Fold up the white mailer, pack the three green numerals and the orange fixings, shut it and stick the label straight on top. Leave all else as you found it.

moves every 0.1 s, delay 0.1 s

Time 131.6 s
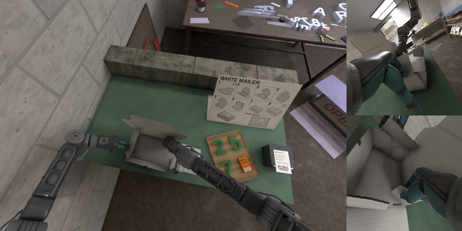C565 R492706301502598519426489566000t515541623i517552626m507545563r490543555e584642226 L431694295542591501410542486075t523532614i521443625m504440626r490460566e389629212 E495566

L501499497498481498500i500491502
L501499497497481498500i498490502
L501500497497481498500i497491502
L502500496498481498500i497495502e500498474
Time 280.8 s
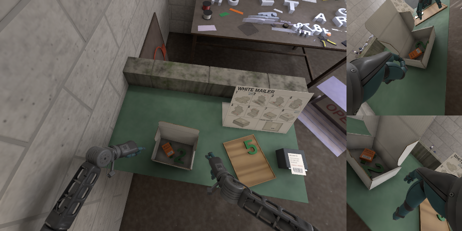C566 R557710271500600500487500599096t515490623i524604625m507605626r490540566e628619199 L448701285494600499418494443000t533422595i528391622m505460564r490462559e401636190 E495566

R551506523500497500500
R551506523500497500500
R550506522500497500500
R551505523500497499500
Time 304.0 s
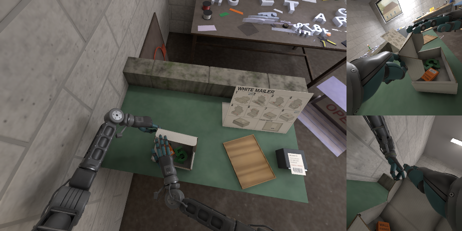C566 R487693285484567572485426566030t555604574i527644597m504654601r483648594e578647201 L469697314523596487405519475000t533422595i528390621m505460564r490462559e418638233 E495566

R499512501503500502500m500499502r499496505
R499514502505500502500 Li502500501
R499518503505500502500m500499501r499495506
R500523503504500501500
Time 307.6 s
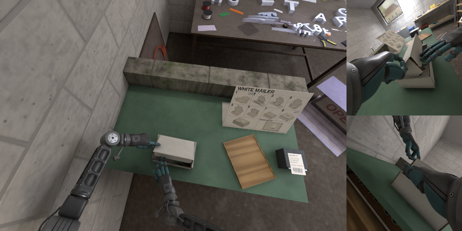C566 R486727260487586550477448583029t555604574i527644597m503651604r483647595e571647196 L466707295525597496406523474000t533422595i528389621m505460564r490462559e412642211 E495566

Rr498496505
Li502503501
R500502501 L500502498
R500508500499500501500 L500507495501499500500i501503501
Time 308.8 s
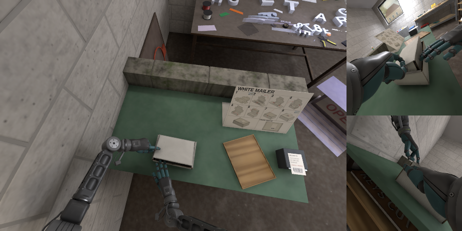C566 R486732255486586549478449583030t555604574i527644597m505653602r482641601e569647195 L465715291525597497407524473000t533422595i529390621m505460564r490462559e414643208 E495566

R508492472r500503497 L500513497i501503501
R512490464r502501499 L500511497
R514489462e519491476 L500510498
R514489466r501500500 L500507499i501502501
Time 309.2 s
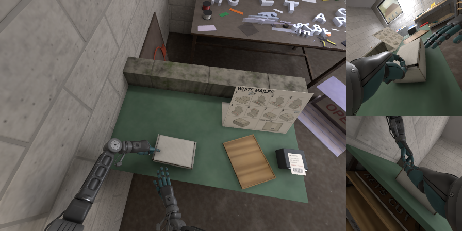C566 R490728243486586549478449583030t555604574i527644597m504653602r482645597e576644187 L465720290525597497407523473000t533422595i529391622m505460564r490462559e415644209 E495566

R512490472 L500505499
R511491475 L500503500
R511493477 L500503500
R506496485 Li500502500
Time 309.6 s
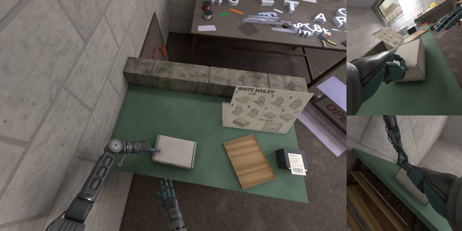C566 R495724231486586549478449583030t555604574i527644597m504653602r482645597e582641181 L465721290525597497407524473000t533422595i530390622m505460564r490462559e416644209 E495566

hold
Li499502501
hold
hold
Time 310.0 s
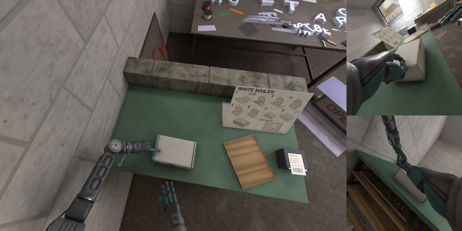C566 R496723229486586549478449583030t555604574i527644597m504653602r482645597e582641181 L465722290525597497407524474000t533422595i530389621m505460564r490462559e416644209 E495566

Li499503501e511503497
Le522507495
R501500500 Le527508494
Li499503501e528507495
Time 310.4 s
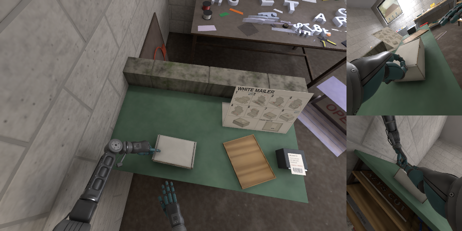C566 R496724229486586549478449583030t555604574i527644597m504653602r482645597e582641181 L465722290526597497407524474000t533422595i529390621m505460564r490462559e423646207 E495566

L500501501e529506497
Le524505498
L500502500i499503501
hold
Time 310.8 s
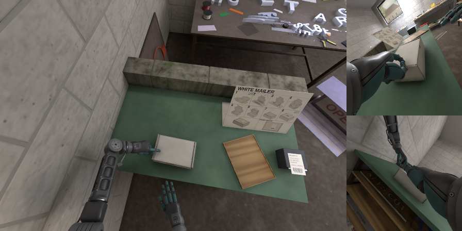C566 R496723229486586549478449583030t555604574i527644597m504653602r482645597e582641181 L465722290526597497407524474000t533422595i529390621m505460564r490462559e431648207 E495566

hold
Li498503501
hold
L500501500
R500499500
Re505505496 Le500508496
Re508509494 Le500514494
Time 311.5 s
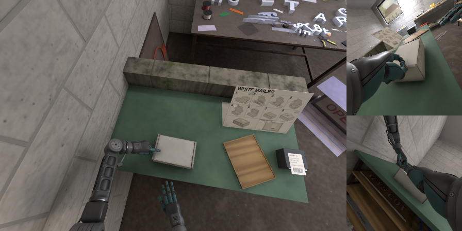C566 R496723229486586549478449583030t555604574i527644597m504653602r482645597e583642180 L465722290525597497406524474000t533422595i529390621m505460564r490462559e432649206 E495566

Re510513494 L500500500i499503502e498518493
Re510513494 Le498518493
Re510514494 Le497520494
Re509514494 L500501500i499502501e498520494
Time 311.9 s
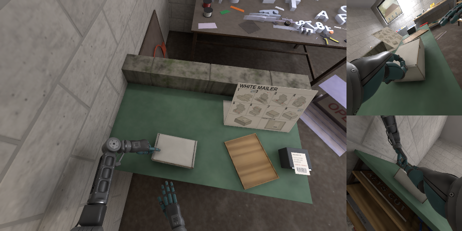C567 R490719228486586549478449583030t555604574i527644597m504653602r482645597e581643177 L459717289525597497406524474000t533422595i529390622m505460564r490462559e425652203 E495566

R500500499e508514494 Le498519495
Re507512494 L500502500i499501500e498517496
Re505510496 Le498514497
R500501500e504507497 Le499510498
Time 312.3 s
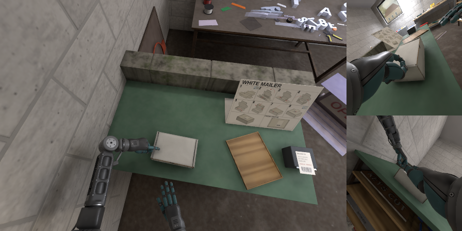C566 R491705229486586549477449583030t555604574i527644597m504653602r482645597e585634177 L459704290525597498407524473000t533422595i529389621m505460564r490462559e425646201 E495566

Re502505499 Li499503501
hold
Li499503501
Li499503501
hold
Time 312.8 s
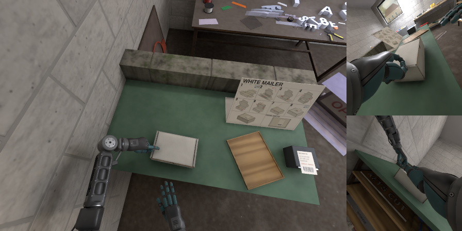C566 R496705228486586549477449583030t555604574i527644597m504653602r482645597e590636174 L465704288525597497407524473000t533422595i529390621m505460564r490462559e430647200 E495566

R500500500
hold
R500500500500499500500 L498502500500499501500 B500500498
L496502499500498501500 B500500494
R499500499499498500500 L494502497500498501500 B500501491
R498500499499497500500 L492501496500497501500 B500501488
R497500499500497500500 L490501495500497501500i499503501 B500501485
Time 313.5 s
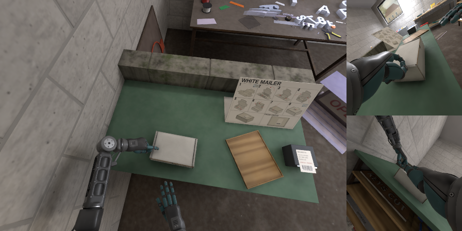C566 R495705228485586548476450583030t555604574i527644597m504653602r482645597e590636174 L464704288526597498407524472000t533422595i529390621m505460564r490462559e429647199 E495566

R498500499500497500500 L489501495500496501500 B500501483
R497500498500496501500 L488501494500496501500i500504502 B500501481
R497500498500496501500 L487502493499495501500 B501501479
R497501498500496500500 L487502493499495501500 B501501477
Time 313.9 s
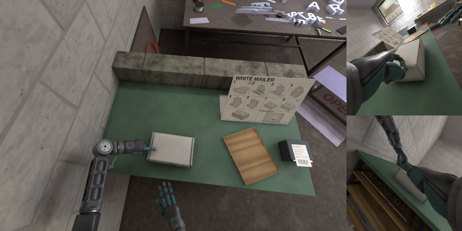C566 R491703228483586548473449582030t555604574i527644597m504653602r482645597e588633175 L456701287526597499408524468000t533422595i529389621m505460564r490462559e424644197 E495566

R497500498500495500500 L486502492500495501500 B500501476
R497500497500495500500 L486502491500495501500 B500501476
R498500498500495500500 L487502491500495501500i498503501 B500502477
R497500499500495500500 L487502492500495502500 B500502477
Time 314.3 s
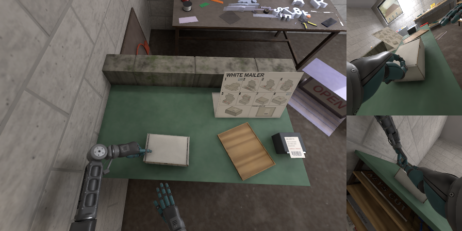C566 R491704230480586547468449580030t555604574i527644597m504653602r482645597e591634179 L453702287526597500411524462000t533422595i529390622m505460564r490462559e424644194 E495566

R497500497500496500500 L487502490500495502500 B500501478
R497500498500496500500 L488502492499496501500i499504501 B500501479
R498501498500496500500 L490502492499496501500 B500501480
R498500498500497500500 L490502493500496501500 B500501482
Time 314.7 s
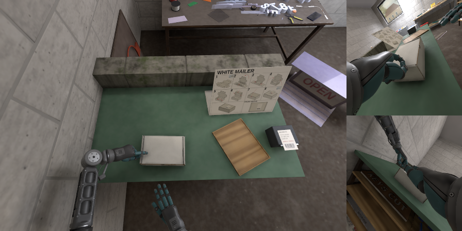C565 R490706226477586545463449578030t555604574i527644597m504653602r482645597e593637177 L448704281526597502413524457000t533422595i529390621m505460564r490462559e424646186 E495566

R498500499500497500500 L492502494500497501500 B500501485
R499500499 L494502495500498501500 B500501489
R499500500500498500500 L495501497499498502500 B500500491
L497502497 B500500494
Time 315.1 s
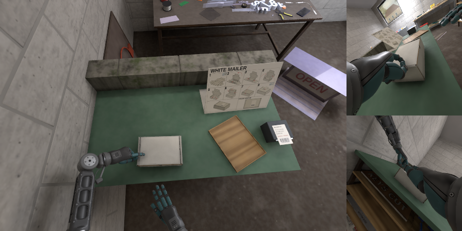C567 R487707223475586544459449576030t555604574i527644597m504653602r482645597e593637177 L443705275526597504415524452000t533422595i529390621m505460564r490462559e423646179 E495566

hold
L499502499
hold
hold
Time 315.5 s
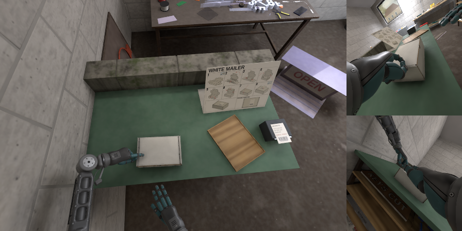C567 R487707223474586544457449575030t555604574i527644597m504653602r482645597e593637178 L442705274525597503416524451000t533422595i529390621m505460564r490462559e423645178 E495566

hold
Rt503499501i500499502 L500500500500500500500
Rt518483510i499491509m500495505r501493507
Rt522455528i498483516m501480515r502460522
Rt502428542i497469522m502469520r505414509
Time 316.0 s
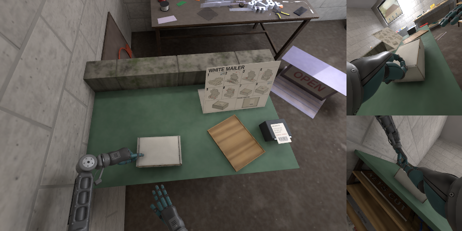C567 R487707223474586544457449575035t567594581i526638603m505650606r483639603e593637178 L442705274526597504416524451000t533422595i528391621m505460564r490462559e423645178 E495566

Rt460413540i498477516m502462516r507409465
Rt445432523i499485509m501473508r506444447 Li500502501
Rt454458504i500491504
Rt478480497
